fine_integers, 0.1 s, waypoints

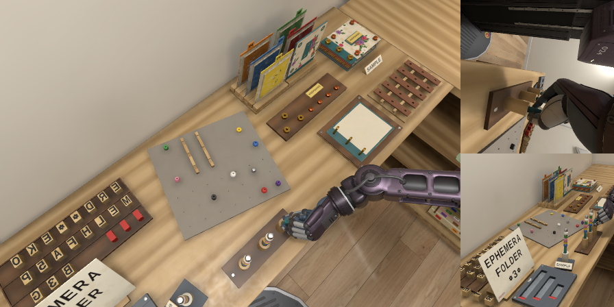R 353 -120 67, 49 65 -59, -78 62 4, 1, tips 14 29 104, 13 49 105, 5 37 57, -9 35 51, -18 34 45. Camera 269 70 737, 39 -18 -90, -37 -93 3
35335,-12042,6721,-9614,20358,5358,128,1353,2905,10392,1327,4906,10508,544,3680,5717,-851,3470,5071,-1771,3391,4541

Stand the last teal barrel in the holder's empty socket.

35394,-12043,6493,-9615,20364,5331,9,1363,3247,10292,1419,4584,10386,531,3680,5708,-790,3408,5131,-1726,3391,4531
